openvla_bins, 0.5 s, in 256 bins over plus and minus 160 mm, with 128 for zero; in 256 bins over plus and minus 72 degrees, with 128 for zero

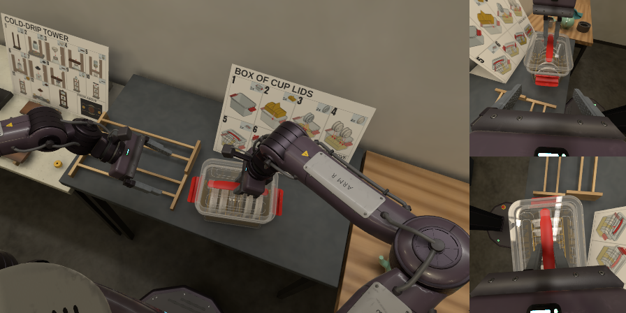R 11 78 847, -37 41 83, 13 -87 48, 22. L -191 39 830, 75 40 53, -13 87 -48, 105. Base. Camera 944, 6 -48 -88

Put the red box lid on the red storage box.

127 131 135 128 128 128 0 128 128 128 128 128 128 151 128 128 128
